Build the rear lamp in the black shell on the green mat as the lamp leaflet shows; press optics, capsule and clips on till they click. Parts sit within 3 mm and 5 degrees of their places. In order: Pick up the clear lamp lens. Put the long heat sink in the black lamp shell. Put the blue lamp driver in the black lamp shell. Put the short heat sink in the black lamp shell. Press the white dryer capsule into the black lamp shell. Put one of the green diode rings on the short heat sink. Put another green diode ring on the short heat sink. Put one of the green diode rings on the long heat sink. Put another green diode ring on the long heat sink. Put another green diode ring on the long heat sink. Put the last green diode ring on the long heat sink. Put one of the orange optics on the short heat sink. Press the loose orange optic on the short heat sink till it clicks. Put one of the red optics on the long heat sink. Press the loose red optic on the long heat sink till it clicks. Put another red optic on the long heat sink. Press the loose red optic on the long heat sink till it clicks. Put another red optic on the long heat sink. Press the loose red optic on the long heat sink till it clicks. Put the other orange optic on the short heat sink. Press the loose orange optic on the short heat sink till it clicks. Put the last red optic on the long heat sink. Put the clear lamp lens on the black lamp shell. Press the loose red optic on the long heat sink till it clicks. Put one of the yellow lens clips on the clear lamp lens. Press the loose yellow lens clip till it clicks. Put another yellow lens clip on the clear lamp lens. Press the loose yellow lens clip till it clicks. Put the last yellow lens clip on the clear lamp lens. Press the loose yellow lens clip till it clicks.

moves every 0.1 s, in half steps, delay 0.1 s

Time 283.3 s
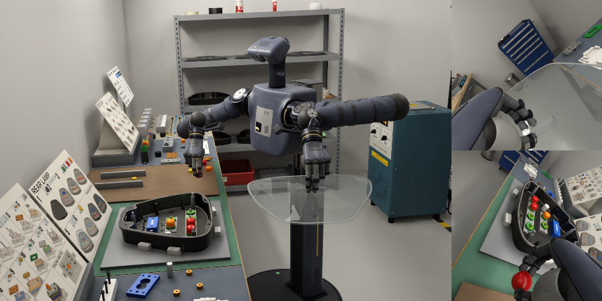C517 R465654683500600500479500402023t514528624i524567625m506567625r490542556l478542551e444633778 L558624561500598481501519598007t514464624i524443625m506442626r490457556l478458551e636579619

R490502403498538501500
R490500403498538501500
R490500403500538500500
R490502403500538500500
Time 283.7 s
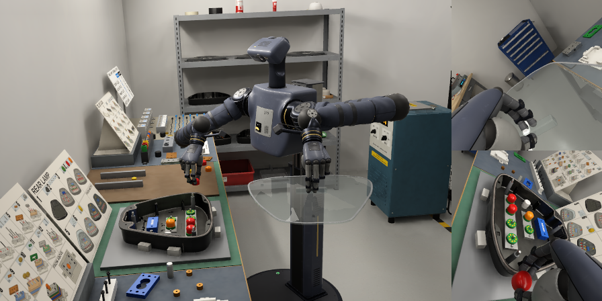C517 R463654661501600500453500412023t514528624i524567625m506567625r490543556l478542551e446635753 L558624561500598481501519598007t514465624i524443625m506442626r490457556l478458551e636579619

R487502403498538501500 Lt503480493
R487502403500534503500
R489502401501528502500
R488508404500518500500e533474416
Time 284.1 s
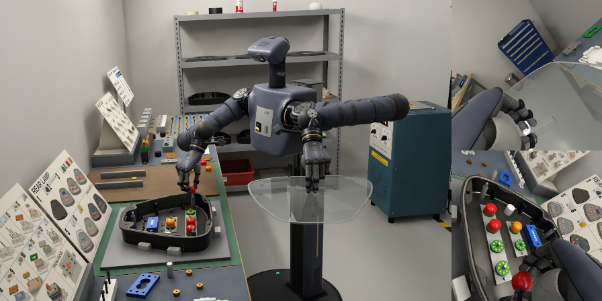C517 R461654637500600501431501428023t514528624i524567625m506567625r490543556l478542551e453632730 L558624561500598481501519598007t514464624i524443625m506442626r490457556l478458551e636579619

R489516411e523464435
R489524433498502501500e512460455
R493530458e503470476
R494528481e499484490
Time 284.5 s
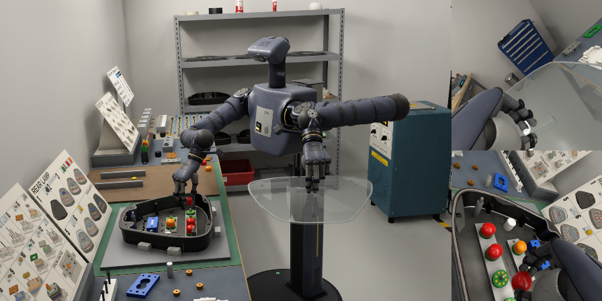C517 R459658624500600501429500429023t514528624i524567625m506567625r490543556l478542551e456624719 L558624561500598481501519598007t514464624i524443625m506442626r490457556l478458551e636579619

R496514495
hold
Lt504480492m500510495
hold
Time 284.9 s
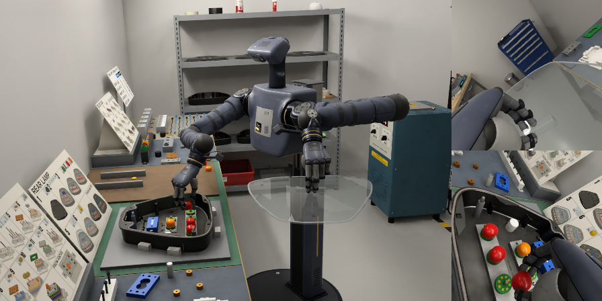C517 R459660623500600500430500429023t514528624i524567625m506567625r490543556l478542551e456624719 L558624561500598481501519598007t514464624i524443625m506442626r490457556l478458551e636579619

hold
R509514492e503494495
R517528486e505488488
R515526490e504488489
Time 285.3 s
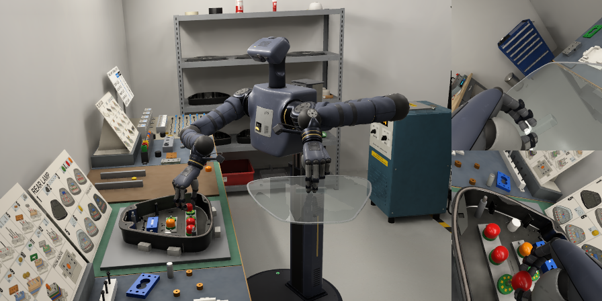C517 R461664621500600500430500429023t514528624i524567625m506567625r490543556l478542551e457623718 L558624561500598481501519598007t515464624i524443625m506442626r490457556l478458551e636579619

R504516499e497490500
R498512501e496490501
R497512503e496492501
R500510503e497492500
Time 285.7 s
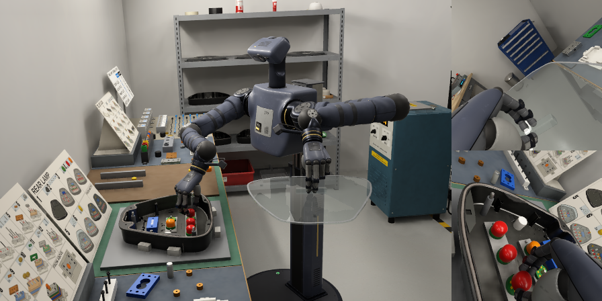C517 R461667621500600500430500429023t514528624i524567625m506567625r490543556l478542551e456621717 L558624561500598481501519598007t515464624i524443625m506442626r490457556l478458551e636579619

R501510502e497492500
R500510500e497490500
R498510501e497492500
R500506503e499494498
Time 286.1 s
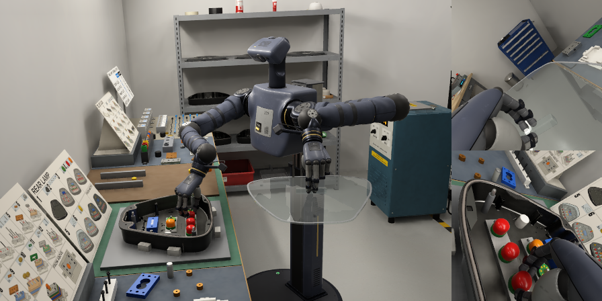C517 R461669621500600500430500429023t514528624i524566625m506567625r490543556l478542551e456619717 L558624561500598481501519598007t515464624i524443625m506442626r490457556l478458551e636579619

R500506503
hold
hold
Rt501509498i500496499m500496499
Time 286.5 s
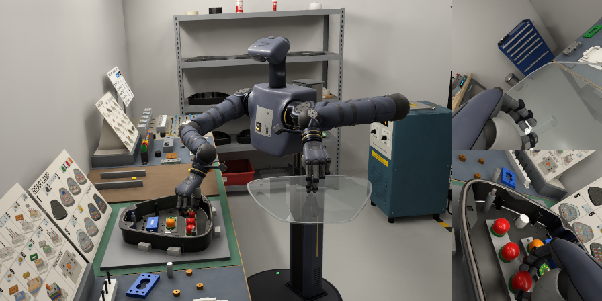C517 R461669621500600500430499429023t514528624i524566625m506567625r490543556l478542551e456618717 L558624561500598481501519598007t515464624i524443625m506442626r490457556l478458551e636579619

Rt500499500i500499500m500499500
Rt500499500i500501500m500501500
Rt500498500i500503500m500503500
Rt500497500i500504500m500504500
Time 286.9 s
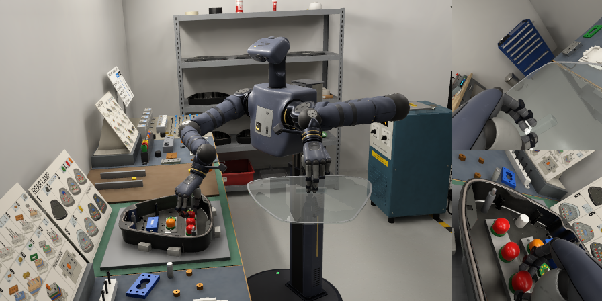C517 R461669621500600500430500429027t514526625i524568625m506568625r490543556l478542551e456618717 L558624561500598481501519598007t515464624i524443625m506442626r490457556l478458551e636579619

Ri500504500
Rt501496500i500502500r500500503l501498502
Rt501498500r500499504l500499503
Rr500498507l501498506
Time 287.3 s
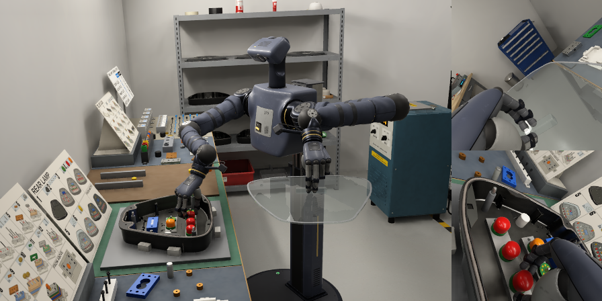C517 R461669621500600500430500429034t515522625i524571625m506571625r490542558l478540553e456619717 L558624561500598481501519598007t515464624i524443625m506442626r490457556l478458551e636579619

Rl500500504
R498488501r500500503l500500502
R497470500r500500502l500500502
R492464494r500500502 Lt504481492i497511495
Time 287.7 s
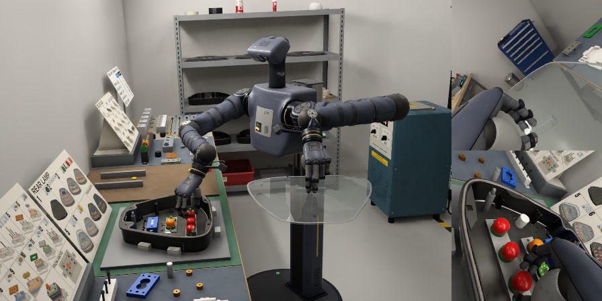C517 R461667621500600500430500429034t515522625i524571625m506571625r490541564l478540557e455617717 L558624561500598481501519598007t515464624i524443625m506442626r490457556l478458551e636579619

R485474486
R480488483r500500502l501500501
R479498481
R485508486
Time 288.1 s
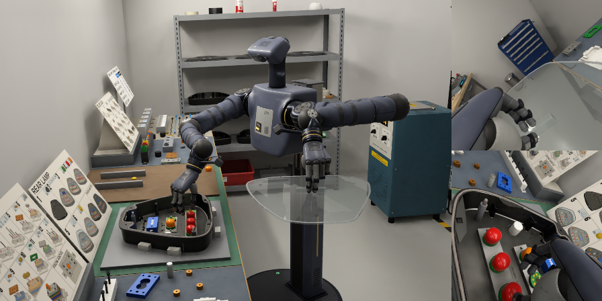C517 R457663617500600500430500429034t515522625i524571625m506571625r490541566l479540559e457615715 L558624561500598481501519598007t516464624i523442625m506443625r490457556l478458551e636579619

R493520495
R498530501
R497538503
R496542501t501501500
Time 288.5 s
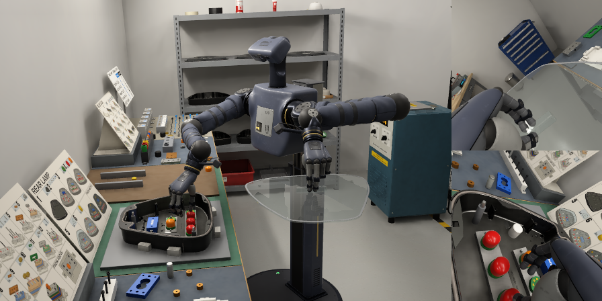C517 R457664617500600500430500429035t514521624i524571625m506571625r490541566l479540559e458616714 L559624562499598481501519598007t516464624i523442625m506443625r490457556l478458551e636579619

hold
R496530501t502502501
R496510501t503502501e495496504
R500496506t503502501
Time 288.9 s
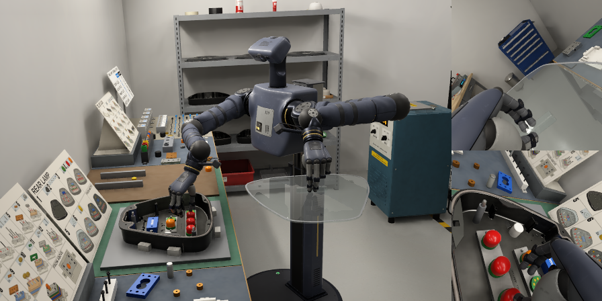C517 R457664617501600501430501429035t514522624i524571625m506571625r490541566l479540559e458615714 L558624562499598481501519598007t517464624i523442625m506443625r490457556l478458551e636579619

R509492513 Lt501481493
R518492521
R522498526t500499500
R520512520t499499500
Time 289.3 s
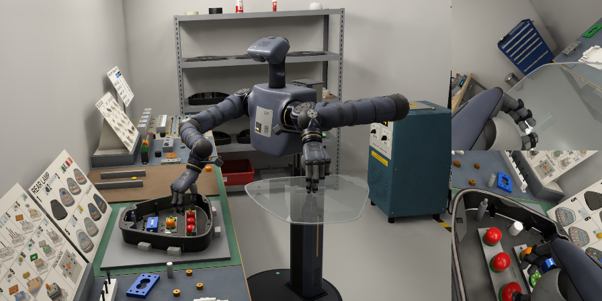C517 R460663620500600500430500429033t516523625i524571625m506571625r490541566l479540559e456615716 L558624561500598481501519598007t516465624i523442625m506443625r490457556l478458551e636579619

R508526509
R500530503
R498522501
R500510503
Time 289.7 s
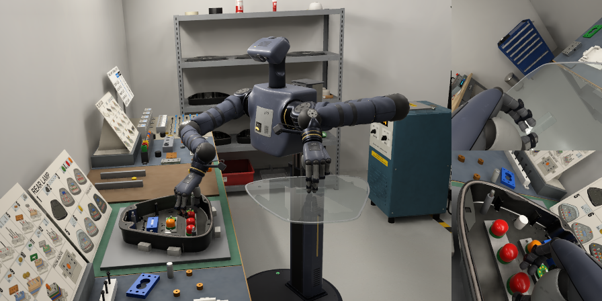C517 R461669621500600500430500429034t515522625i524571625m506571625r490541566l479540559e456618717 L558624561500598481501519598007t516465624i523442625m506443625r490457556l478458551e636579619

R501502502
hold
hold
hold
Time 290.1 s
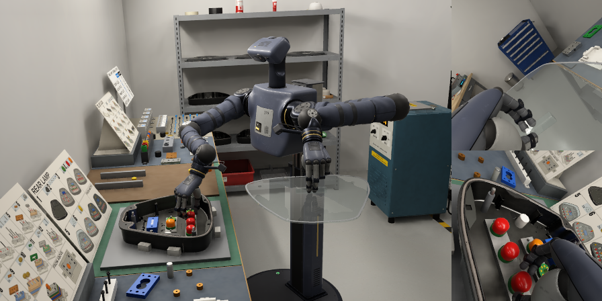C517 R461669621500600500430500429034t515522625i524571625m506571625r490541566l479540559e456619717 L558624561500598481501519598007t516465624i523442625m506443625r490457556l478458551e636579619

Rt500505500i500495500m500496500
hold
Rt500505500i500495500m500496500
Rt499500500i500495500m500496500
Ri500494500m500496501
